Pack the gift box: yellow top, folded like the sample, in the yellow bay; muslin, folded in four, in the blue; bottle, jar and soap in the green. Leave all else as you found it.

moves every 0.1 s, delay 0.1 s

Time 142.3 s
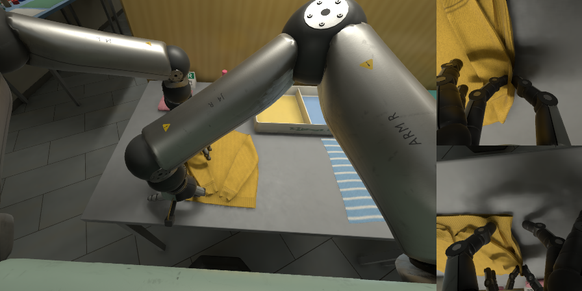C552 R476633310501597523400499506038t500471645i523603629m500527646r477603629e534524313 L474628344500598482400501505000t500512646i523422645m500494648r477423645e418525319 E503552

R504500499t500504500m500495500
Rt500504500m500495500
R503500499t500504500m500495500
R503500499t500504500m500495500
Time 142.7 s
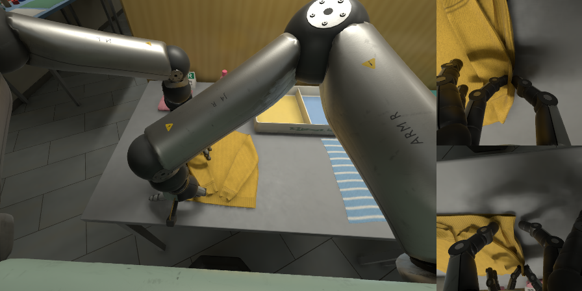C552 R477633310501597523400499506028t500475644i523603629m500521646r477603629e534524313 L473628344500598482400501506000t500512646i523422645m500494648r477423645e418525319 E503552

R504500499t500504500m500495500
R504500499t500504500m500495500
R503500499m500495500
R503500499t500503501m500495500
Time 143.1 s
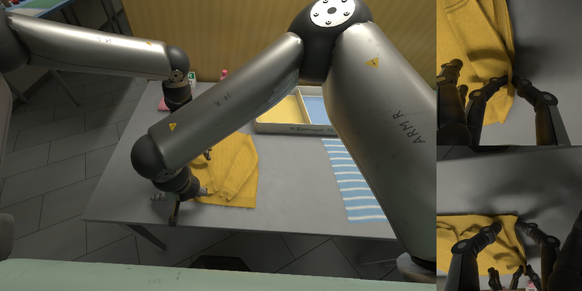C552 R478633310501597523400499506018t500480644i523603629m500515646r477603629e535524313 L473628344500598482400501505000t500512646i523422645m500494648r477423645e418525319 E503552

R503500499t500503501m500495500
R503500499t500503501m500495500
R503500499t500504500m500495500
R503500499t500504500m500495500
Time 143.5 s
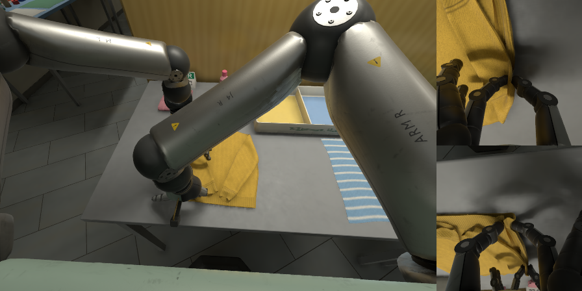C552 R479633309501597523400499506008t500484645i523603629m500510647r477603629e536524313 L473628344500598482400501506000t500512646i523422645m500494648r477423645e417525319 E503552

R503500499t500504500m500495500
R503500499t500504500m500495500
Rt500504501m500495500
Rt500504500m500494499
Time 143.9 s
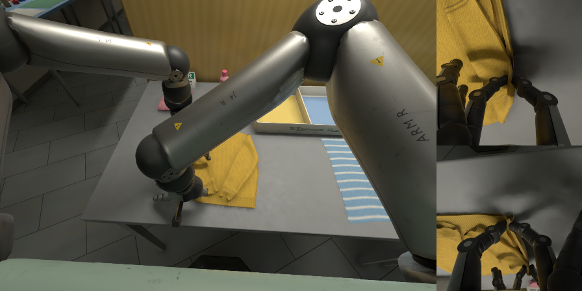C552 R480633309501597523400499506001t500487645i523603629m500506648r477603629e537524314 L473628344500598482400501506000t500512646i523422645m500494648r477423645e417525319 E503552

Rt500505500m500494499
Rt500505498m500490496
Rt500515493i500497502m500476487r500497503
Rt500524487i500494505m500464476r500494505
Rt500526485i500494505m500461472r500493506
Ri500494505r500494505
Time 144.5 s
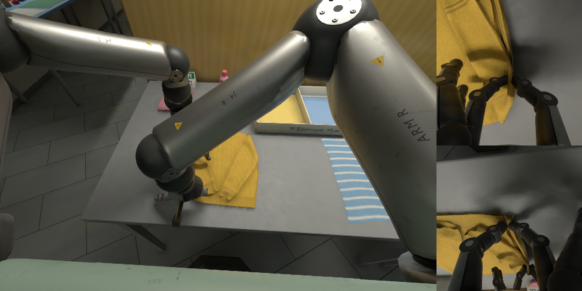C552 R480633309501597523400499506000t500488645i523599633m500505648r477599632e537524314 L473628344500598482400501505000t500512646i523422645m500494648r477423645e417525319 E503552

Ri500494505r500494505
Ri500493505r500493505
R500499499i500494504
R499498498
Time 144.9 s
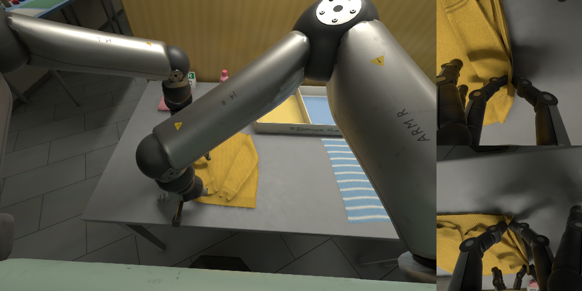C552 R480633309501597523400499506000t500488645i523591639m500505648r477591638e537524314 L473628344500598482400501506000t500512646i523422645m500494648r477423645e417525319 E503552

R498497497i500496502r500496502
R498496496501500501500i500496502r500496502
R498495495i500495503r500496502
R498494494i500495503r500495503
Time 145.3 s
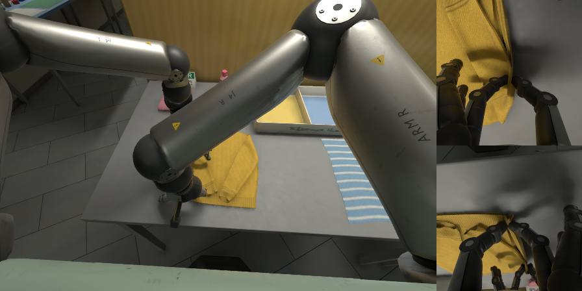C552 R479632308500597524400499506000t500488645i523586642m500505648r477586641e536523313 L474628344500598482400501506000t500512646i523422645m500494648r477423645e418525319 E503552

R497493495r500495503
R497494496500499500500i500498501
R498495496r500498501
R499495496
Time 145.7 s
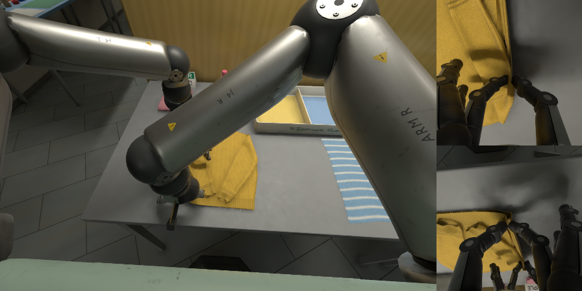C552 R477629307500597524400498505000t500488645i523582644m500505648r477581644e535522312 L474628344500598482400501506000t500512646i523422645m500494648r477423645e418525319 E503552

R499496497i500499500
R500498498
Ri500499500r500499500
Ri500498501
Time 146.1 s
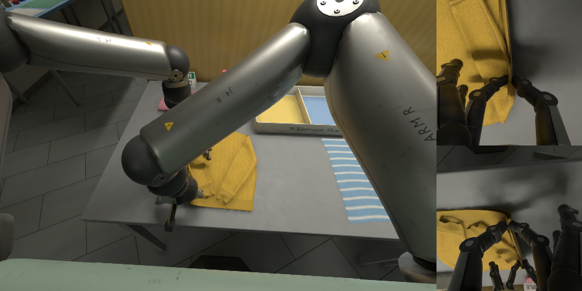C552 R477628306500597524400498505000t500488645i523579645m500505648r477579644e535521312 L474628344500598482400501505000t500512646i523422645m500494648r477423645e418525319 E503552

Ri500497501r500499500
R501498499r500498501 L501498499
R502496498501500501500 L503496499
R503494498501500502500 L504494499
R503493499 L504494499
R503494499500500502500 L505494499
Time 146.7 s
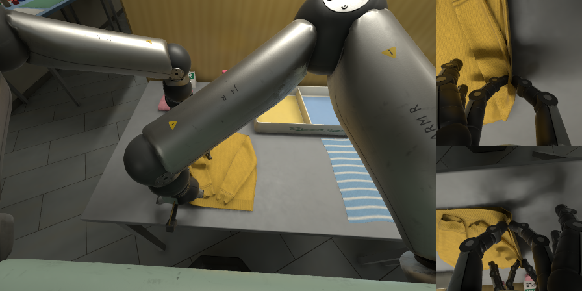C552 R477626306498597525400497505000t500488645i523577645m500505648r477578645e537520312 L475626344500598482400501505000t500512646i523422645m500494648r477423645e418524319 E503552

R504495499500500502500 L505493499
R504495498500501502500 L505493499
R504495498500501503500 L505493499
R504496499500500503500 L505493498
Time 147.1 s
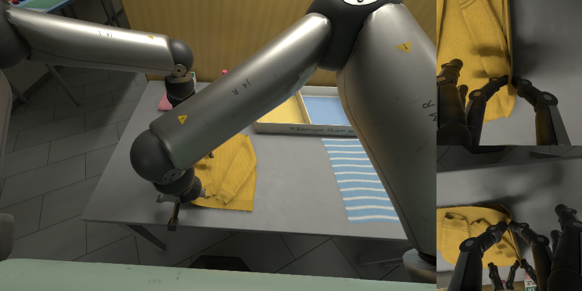C552 R479624306495597525400493506000t500488645i523577645m500505648r477578645e541519313 L476624344500598482400501506000t500512646i523422645m500494648r477423645e419523319 E503552

R505496499500499503500 L506493498
R505496499500500504500 L507493499
R506497498500500504500 L508493499501500501500
R506498498501500504500 L510494499501500502500
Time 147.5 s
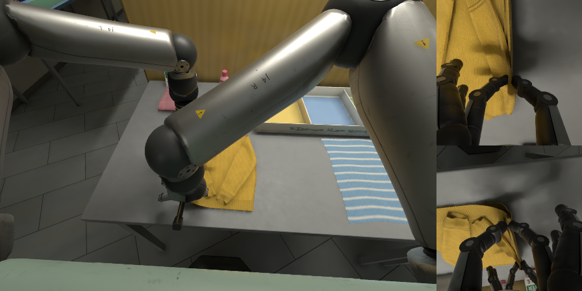C552 R480623306490596525401488505000t500488645i523577645m500505648r477578645e546519314 L479621344499599483400500505000t500512646i523422645m500494648r477423645e421521319 E503552

R506498498501500504500 L511495498500500503500
R506498499500500504500 L511495498500500503500
R507498499500500504500 L511495499500500503500
R506498499500500504500 L511496499500500503500
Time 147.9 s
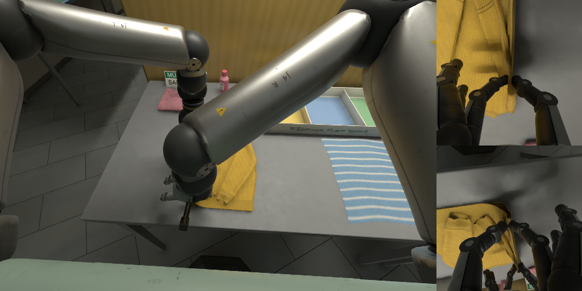C552 R483623305484595525402482505000t500488645i523577645m500505648r477578645e552520315 L483619344495598483400496506000t500512646i523422645m500494648r477423645e428520320 E503552

R506499499500500505500 L512497499500500503500e521494501
R506500499500500505500 L512498498500500503500e522492500
R507501498500500505500 L512499498501500503500e521493499
R506502498500500504500 L511502499e519497500
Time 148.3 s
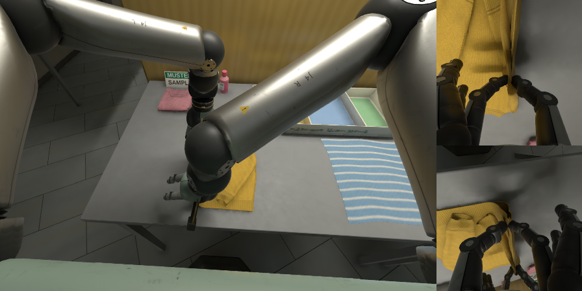C552 R485623305477594525403475505000t500488645i523577645m500505648r477578645e559522316 L488619344491598483401491505000t500512646i523422645m500494648r477423645e436517320 E503552

R506502499500500504500 L511503499500500502500e517501501
R505502499500500504500 L510503499
R505502499500500504500 L510504498500500502500
R505502499501500504500 L509505499
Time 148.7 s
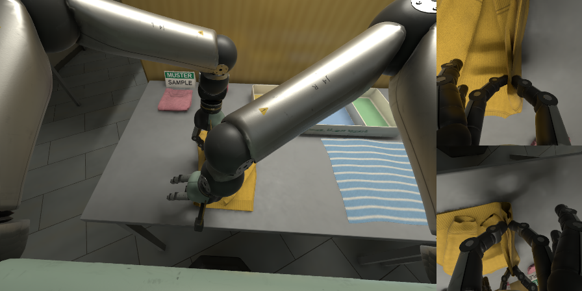C552 R487624305471593525405469505000t500488645i523577645m500505648r477578645e566524317 L492620344488598483401489505000t500512646i523422645m500494648r477423645e442518321 E503552

R505502499501500504500e516504500 L508506498500500502500
R505502499500500504500 L507505499
R505502499500500504500 L506505499500500500500
R504503499500500504500 L505505499500500498500
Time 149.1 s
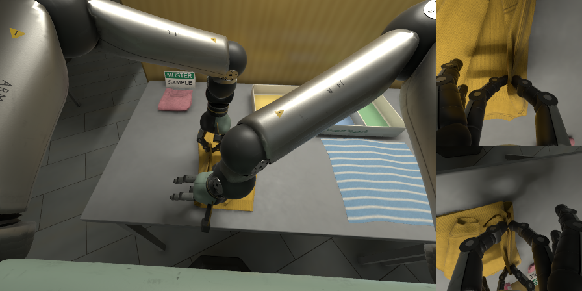C552 R489625305466590526407463505000t500488645i523577645m500505648r477578645e572527317 L495623344487598483401487505000t500512646i523422645m500494648r477423645e447520321 E503552

R503504499500500503500 L504505499501500497500
R503504499500500502500 L503505499501500497500
R503504498500500503500 L503505499500500497500
R503504498500500503500 L503505499
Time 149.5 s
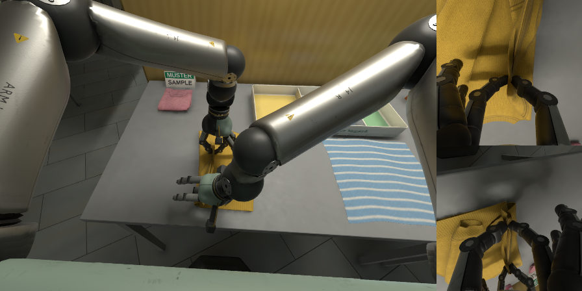C552 R490627305462589525409459505000t500488645i523577645m500505648r477578645e578531316 L497626344491598483401491505000t500512646i523422645m500494648r477423645e445522322 E503552

R504505499500500502500 L503505499500500498500
R503505500500500502500 L502505499500500497500
R502505499500500502500 L501504499
R502503499501500502500 L501503498500500498500
